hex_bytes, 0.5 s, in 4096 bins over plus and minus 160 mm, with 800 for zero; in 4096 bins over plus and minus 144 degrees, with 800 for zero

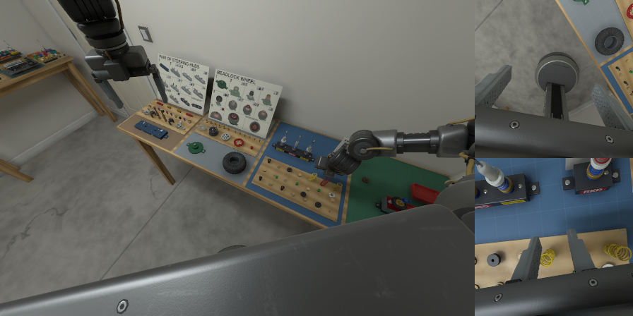R 403 638 392, 17 90 41, 93 0 -38, 36. L -264 263 384, 0 100 0, 98 0 20, 110. Base. Camera 723, 0 81 58, 100 0 0

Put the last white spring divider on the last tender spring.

4E1B627058247FE7C1AC1800800800800800800000800800800
